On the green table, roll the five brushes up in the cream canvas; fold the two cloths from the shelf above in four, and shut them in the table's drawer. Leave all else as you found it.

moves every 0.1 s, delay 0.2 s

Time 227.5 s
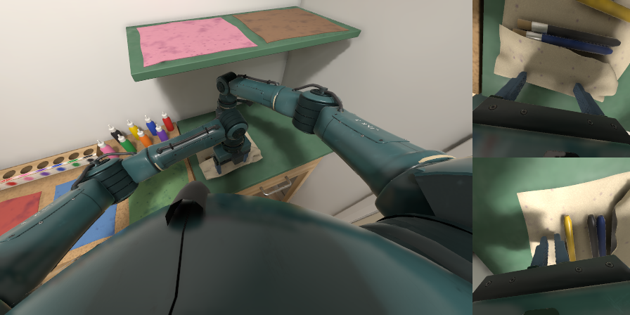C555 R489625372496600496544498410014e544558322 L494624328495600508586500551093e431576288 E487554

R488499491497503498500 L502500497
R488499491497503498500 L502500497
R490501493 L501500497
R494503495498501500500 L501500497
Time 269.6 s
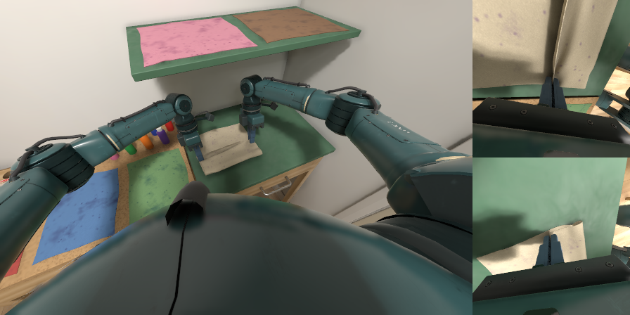C555 R515625358506596473538473412002e565559321 L464625337515596477538473411002e413565289 E487554

R504501499
R505501498501500500500 L500501497501500501500
R505501498502500500500 L500501496
R505501497 L500501495501500502500
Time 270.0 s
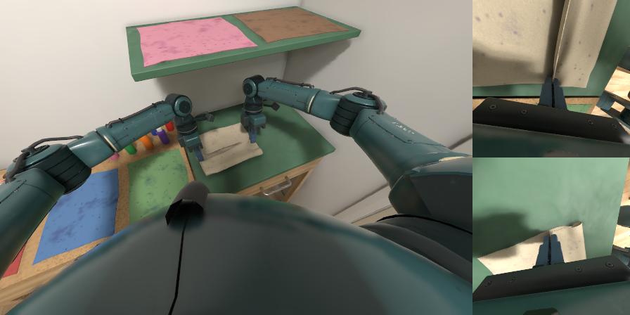C555 R516625358504597475539475411002e568559321 L465625336515597479538475411002e411565288 E487554

R505501496 L500501494
R505502496501501500500 L500501494501500501500
R504501496502501500500 L500501494
R504501496 L501501494501500501500
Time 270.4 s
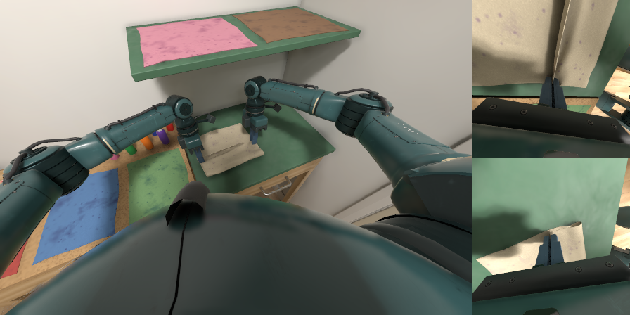C555 R517625356503597476539477411003e572559320 L465625334514597481538477411002e410565287 E487554

R505501496501500499500 L501501495501500502500
R505501496501500500500 L500501495
R504501496 L500501495
R503501497501500500500 L500501495500501501500
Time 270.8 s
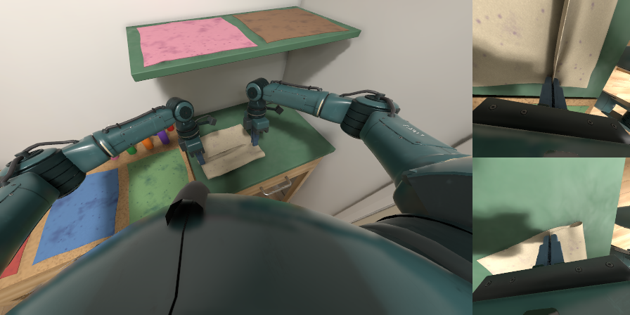C555 R518625354503598479538479410003e575559319 L467625332513598483539479410002e409566286 E487554

R503501498
L498501498500500501500
hold
hold
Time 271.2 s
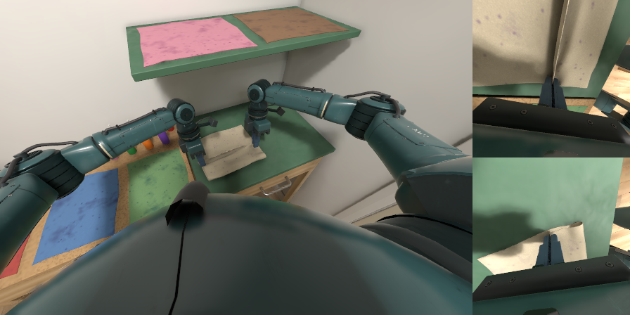C555 R519625353502598480538481410003e576559319 L467625331513598483538480410002e408566286 E487554

hold
R502500501500500499490 L499501500500500501490
R502500501500500499510 L499501500500500501510
R501500501500500498505 L499501500499500501505
R499500501500499498503 L501500501
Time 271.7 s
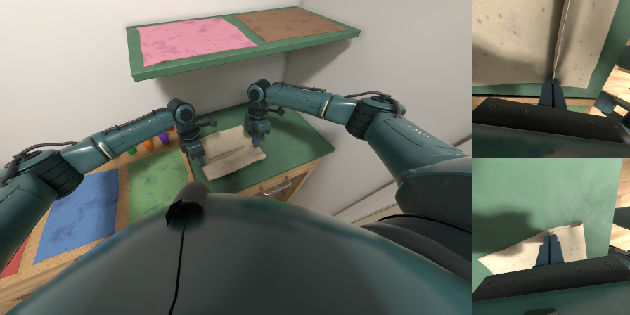C555 R519625353502598480538480410002e577559318 L467626331513598484538480410004e408566286 E487554

R498500502 L501499502500500500497
R499500502500500500506 L500499502501500500510
R499499502 L499499503
R498499502501500501503 L499499503501500501503
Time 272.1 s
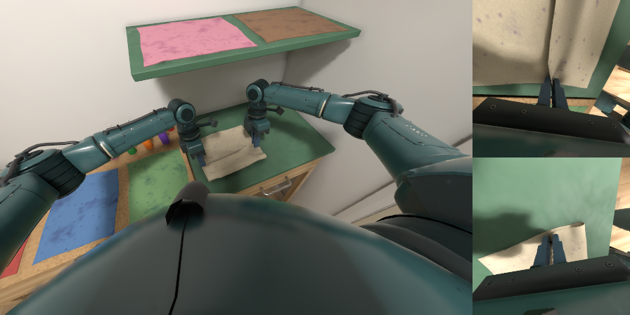C555 R519625353504598480539480410012e575559319 L467626331512598483538480410010e409566286 E487554

R498496502502500501500 L499497503501500501500
R498492502503500501500 L500493502503500501500
R497487501505500502500 L501487502505500502500
R494484498506500503496 L503484502506500503496
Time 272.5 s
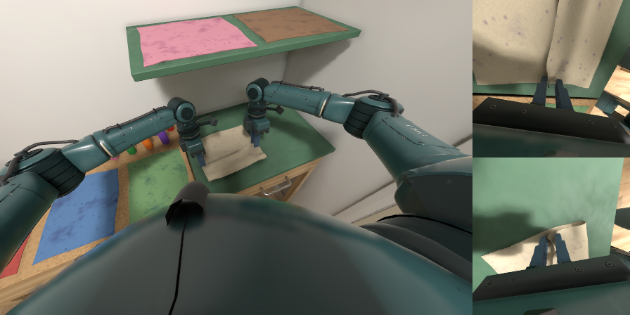C555 R518623354503598482539482409017e576559319 L466624332511598486539483409017e409565286 E487554

R490487494506500503500 L507486501506500503500
R487492490505500502496 L510491500505500502496
R483497486504500502500 L514496499504500502500
R482499484504500502492 L516500499504500502493
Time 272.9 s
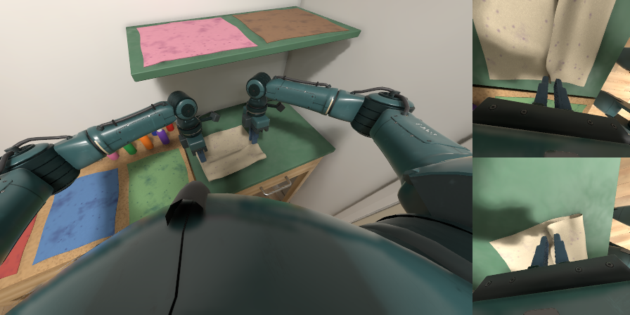C555 R514618352499600491539492408008e579557318 L469619333507600494539492408007e408563287 E487554

R482501484504500502500e497500501 L516501499504500502500
R483501485504500501500 L514501499504500501500
R486500489503500501500 L511501499503500501500
R491500493 L507501499502500501500
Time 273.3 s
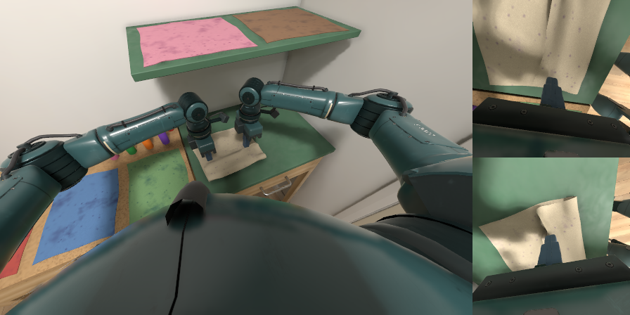C555 R507618346497600496539497408000e578558318 L475619333505600499539497408000e411563289 E487554

R496501497 L504500500
hold
hold
hold
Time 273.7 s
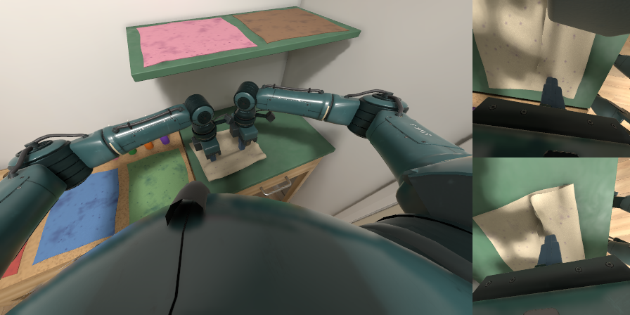C555 R504618344496600498539499408000e577558319 L478619332504600502539500408000e413563289 E487554

L500501500
R500501500 L500502500
R500503500 L500504499
R500505499501500501500 L500505499
R500506499 L501505499500500499500
R500506499 L501505499
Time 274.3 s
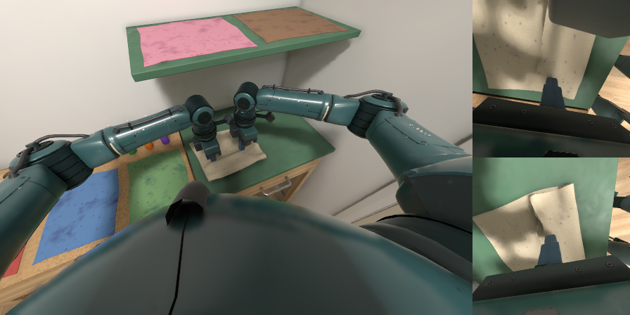C555 R504619344496600498539499408000e577559319 L478620332504600502539500408000e413564289 E487554

R499506500 L501505499
R499506500 L500506499
R500504500
R500502499 L500503500
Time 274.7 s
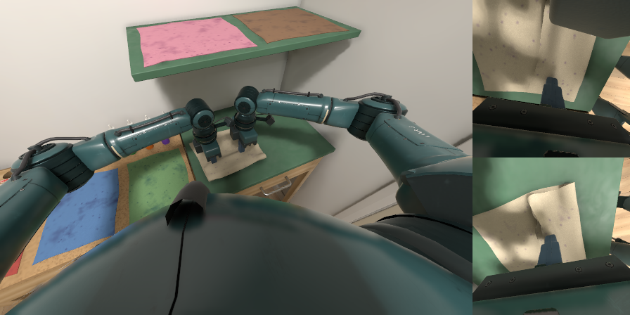C555 R504621343495600499539501408000e577560318 L478622332505600502539500408000e413565289 E487554

R500501500
R500501500
hold
hold
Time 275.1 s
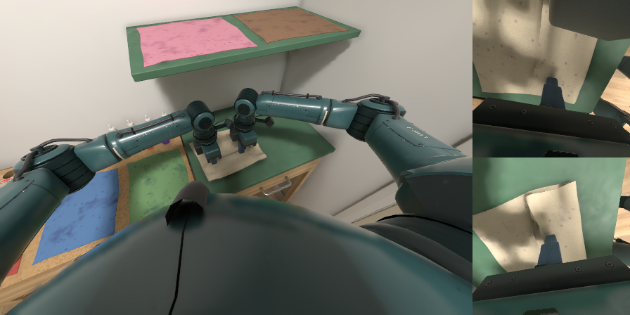C555 R504622343495600499539500408000e577560318 L478623332505600502539500408000e414565289 E487554

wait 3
R500501500 L500501500
R500502500 L500502500
hold
R500501500 L501501500
R500502500
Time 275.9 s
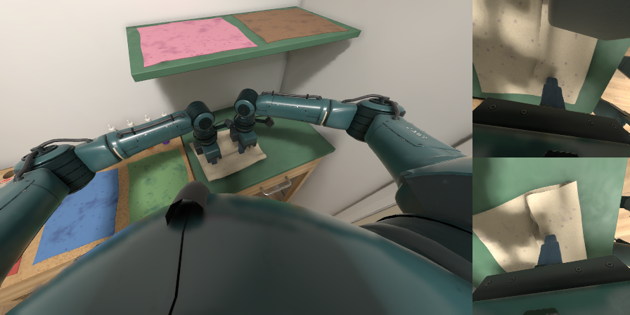C555 R504623343495600499539500408000e577561318 L478623332505600502539500408000e414566289 E487554

L500502500
R500502499 L500501499
R500502498 L501501498
R501502497 L501501497
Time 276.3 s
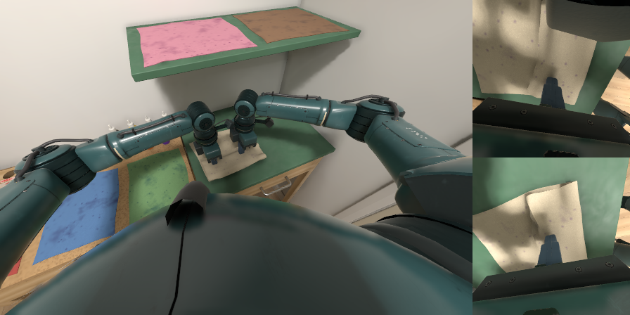C555 R504623343495600499539501408000e577561318 L478624332505600502539500408000e414566289 E487554

R502502496 L502501495
R502502495 L502502495
R503502494 L502501494
R503501494 L502501494
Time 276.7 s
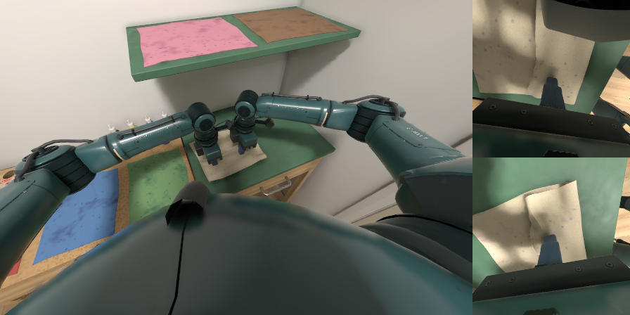C555 R504623343495600499539501408000e577561318 L479623331505600502539500408000e414566288 E487554

R503502494 L502502493
R503502494 L502501493
R503502494 L503501493
R503502494 L503501493
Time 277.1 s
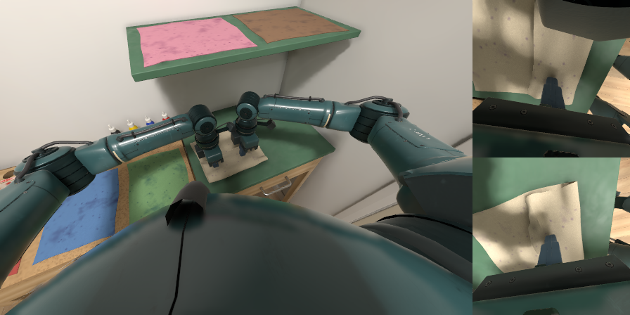C555 R505623340495600499539501408000e579561317 L480623328505600502539500408000e413566288 E487554

R503502494 L503501493
R503502494 L503502494
R502502495 L502501495
R502502495 L502501495
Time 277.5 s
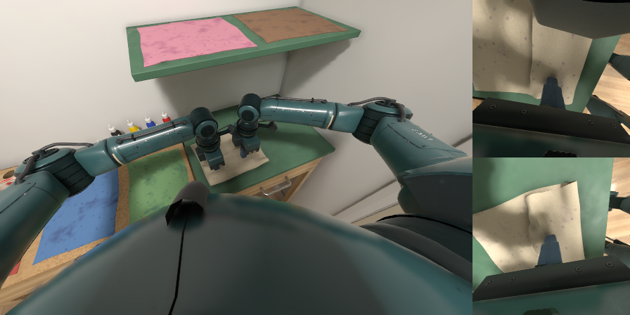C555 R506623338495600499539501408000e580561317 L481623325505600502539500408000e413567288 E487554

R502501496 L502501495
R502502497 L502501496
R501502498
hold
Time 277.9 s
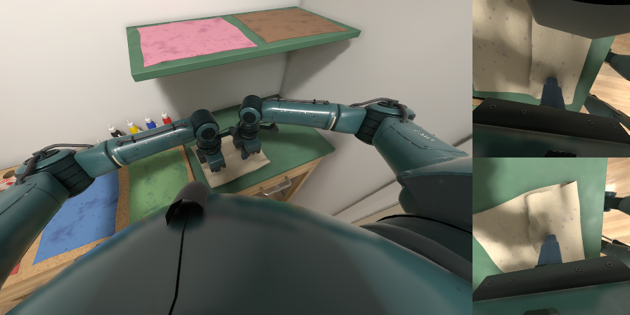C555 R507623336495600499539501408000e582561316 L482623323505600502539500408000e413568287 E487554

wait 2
R501500499 L500500500
R501498499499500500510 L500498500500500499510
R502496499499500500508 L500496499500500499508
R502494499499500500519 L500494499500500500517
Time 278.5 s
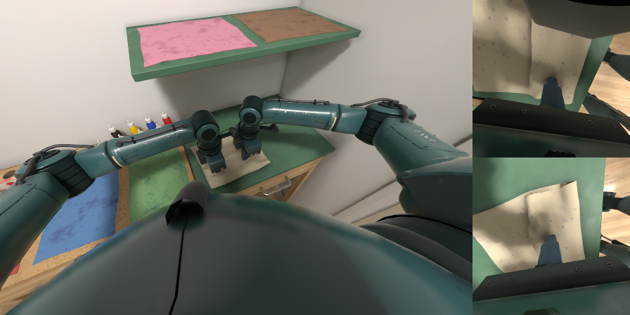C555 R507623336495600499539501408000e582561316 L482623323505600502539500408000e413568287 E487554

R503495499 L500495498
R503497498500500500525 L501497498500500500527
R504498498 L500499497
R504499498500500500532 L500499497500500500525
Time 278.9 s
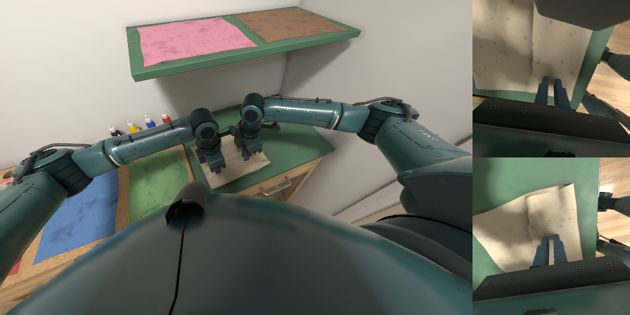C555 R508621335495600497539499408014e583560316 L482621322505600502539500408021e412567287 E487554

R504500498 L500500497
R504500497500500500529 L500500497500500500523
R504499497 L500500497
R504499497500500500527 L500499497500500500523
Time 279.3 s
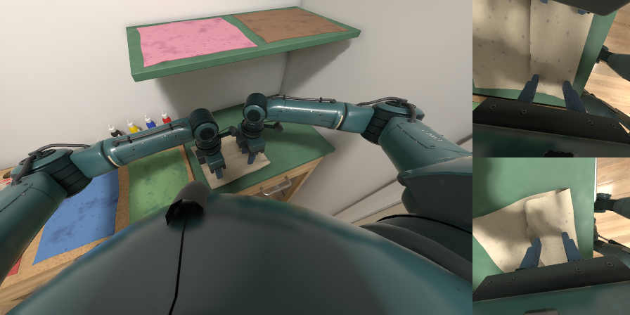C555 R509621334495600498539500408046e584560315 L482621321505600502539500408051e412567287 E487554

R504500498
R504500498500500500522 L500500498500500500520
R504500498 L500500497
R503501498500500500508 L500501497500500500507
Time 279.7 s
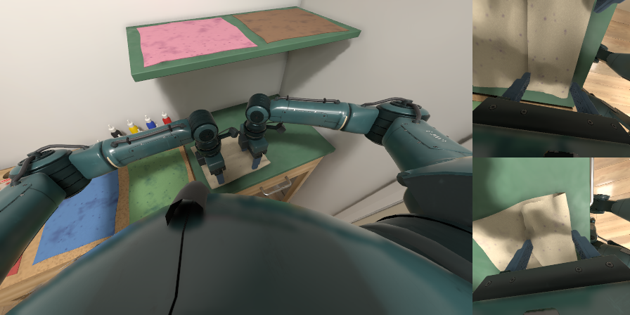C555 R511620333495600498539500408086e587560314 L482621320505600502539500408087e411567287 E487554

R502503498 L501504498
R502506498 L501506499
R501508499 L501507499
R501508499 L500508499
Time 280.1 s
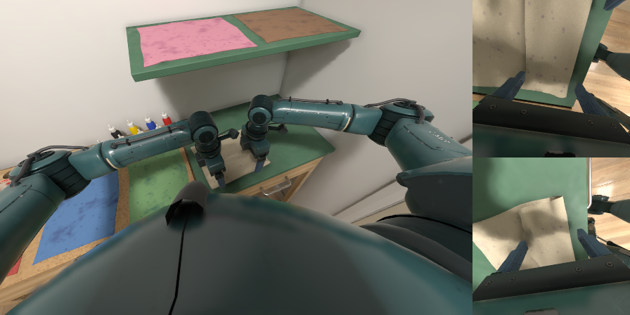C555 R513621332495600498539500408099e588560313 L482622319505600502539500408098e411568286 E487554

R500507500 L500507499
R500506500 L500506500
R500505500 L500505500
R500504500 L500505500
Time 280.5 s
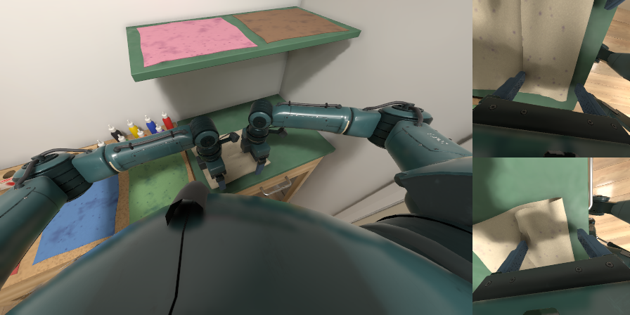C555 R513624332495600498539500408099e588561313 L482624319505600502539500408098e411569286 E487554

R500503500 L500503500
R500502500 L500502500
R500501500
hold
